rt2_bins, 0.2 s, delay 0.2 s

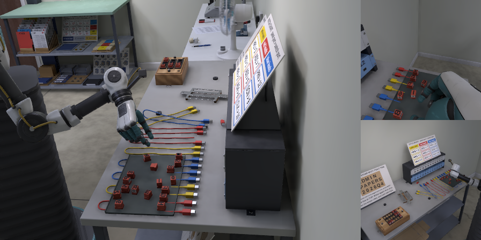R 441 -498 963, 46 -29 -84, -53 -85 0, 14, tips 15 27 125, 15 67 126, 6 43 74, -10 40 66, -22 39 59. Base. Camera 198 -1474 1570, 30 82 -48, 92 -37 -7

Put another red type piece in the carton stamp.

0 128 128 110 127 129 128 218 128 128 128 128 128 128 128 128 128 128 128 128 128 128 128 128 128 128
